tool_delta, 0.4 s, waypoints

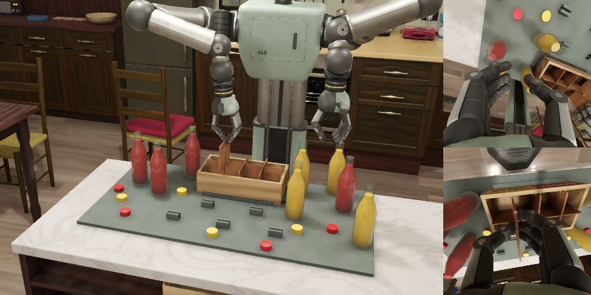R 29 639 1530, 10 99 -8, 96 -12 -27, 0, tips 0 -10 144, 23 7 146, 0 7 146, -23 7 146. L 334 554 1347, 0 100 0, -100 0 -1, 22, tips 0 21 145, 23 -19 147, 0 -19 147, -23 -19 147. Base. Camera 824, 1 41 91, 100 -1 0

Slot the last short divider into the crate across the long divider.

R503499508500500500500t500512494i500494497m500494497r500493497 L500499500501500500501t500500500i500500500m500501500r500500500 B500500499
